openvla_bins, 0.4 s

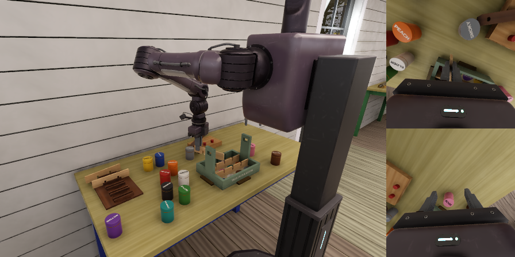R 341 -29 1220, 0 93 37, 100 3 -8, 68. L 26 93 1045, 0 93 36, 57 -30 76, 5. Base. Camera 575, 0 -93 -37

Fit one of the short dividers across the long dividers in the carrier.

128 128 128 128 128 128 158 200 131 128 130 180 149 0 128 128 128
